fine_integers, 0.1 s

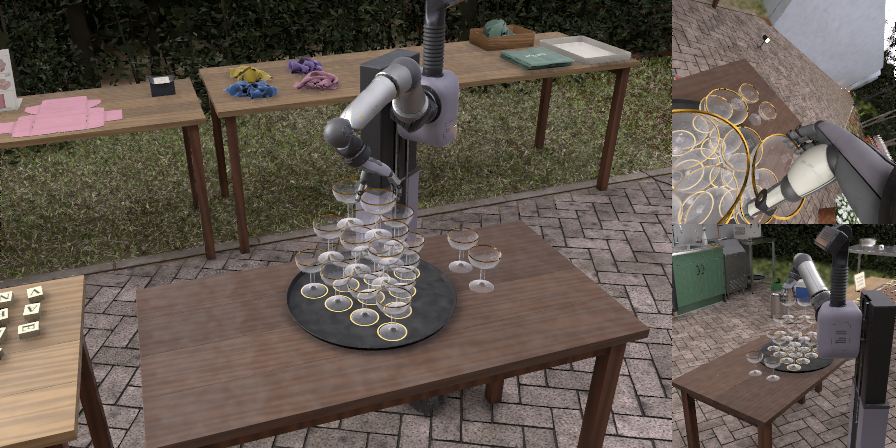R 231 -572 336, 1 -3 -100, 68 73 -1, 81, tips 13 -11 103, 18 81 105, 3 83 105, -11 82 102. Base. Camera 1043 -1778 1055, -54 69 -48, 80 61 -3
23080,-57226,33567,11476,29049,-313,8053,1253,-1088,10305,1751,8124,10518,316,8325,10529,-1101,8203,10209,0,0,0

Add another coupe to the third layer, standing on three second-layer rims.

23142,-57225,33364,11468,29042,-312,6596,1184,1465,10621,1711,6807,10626,318,7573,10541,-1008,7788,10238,-22,-15,0
